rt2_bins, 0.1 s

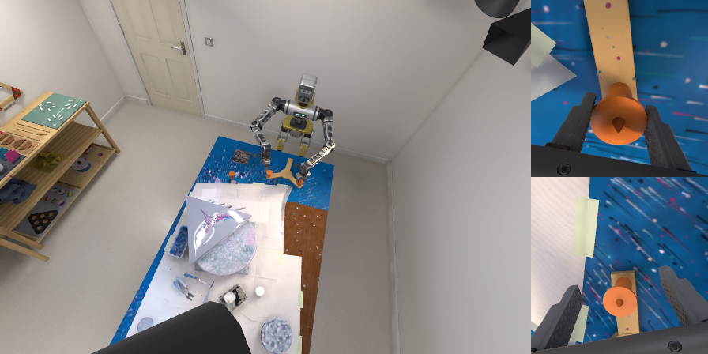R 590 -177 904, 14 -2 -99, -81 -58 -10, 79. L 582 148 826, 1 0 -100, -61 79 0, 48. Base. Camera 1725 28 2489, -55 -9 -83, -26 96 7

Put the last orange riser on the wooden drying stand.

0 131 111 129 123 117 138 73 128 128 128 128 128 128 166 128 128 128
